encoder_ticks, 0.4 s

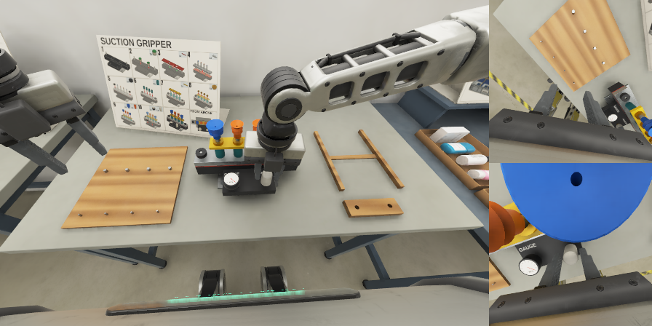R joints 105 29 -108 122 94 -74 97, 337 -72 86, 2 0 -100, -12 -99 0, 35. L joints 122 73 -102 129 110 -99 97, 313 272 204, 0 0 -100, 64 -77 0, 51. Torso joints 382. Base. Head -3 52. Camera 115 -4 420, 61 -3 -79, -5 -100 0
3238,2378,821,3435,3119,1202,3156,35,3439,2876,892,3519,3295,925,3150,51,382,0,0,2048,2013,2640

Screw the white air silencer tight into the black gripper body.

3223,2383,834,3432,3114,1192,2561,35,3438,2877,891,3520,3294,926,3150,51,383,0,0,2048,2014,2640
